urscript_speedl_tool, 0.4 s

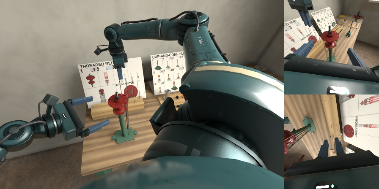R -116 365 540, 0 100 0, -26 0 96, 22. L -163 344 285, 67 34 66, 63 21 -75, 110. Base. Head -55 43. Camera 658, 0 68 73, 100 0 0

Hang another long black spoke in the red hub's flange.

speedl(in_tool([0.003, 0.001, 0.024, 0.00, 0.00, 0.00]), a=5) # right
rq_move(203) # right
speedl(in_tool([0.000, 0.000, 0.000, 0.00, 0.00, 0.00]), a=5) # left
rq_move(0) # left
set_base([0.000, 0.000, 0.000])
set_head([0.00, 0.00])
